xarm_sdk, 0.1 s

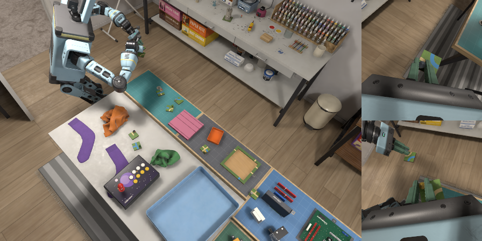R 492 -108 227, 33 57 -75, 86 -50 0, 15. L 546 109 104, 50 -43 -75, -65 -76 0, 15. Base. Camera 250 -1727 1624, 21 52 -83, 95 -30 5
right.set_servo_cartesian([491.7, -107.6, 226.5, -179.9, -41.2, 59.8])
right.set_gripper_position(113)
left.set_servo_cartesian([545.5, 109.2, 103.6, 179.8, -41.0, -40.3])
left.set_gripper_position(114)
base.move(0.0, 0.0, 0.0)

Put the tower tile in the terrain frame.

right.set_servo_cartesian([491.1, -108.0, 226.5, -179.9, -41.2, 59.8])
right.set_gripper_position(0)
left.set_servo_cartesian([545.2, 108.8, 104.0, 179.8, -41.0, -40.3])
left.set_gripper_position(0)
base.move(45.1, 27.5, -0.2)
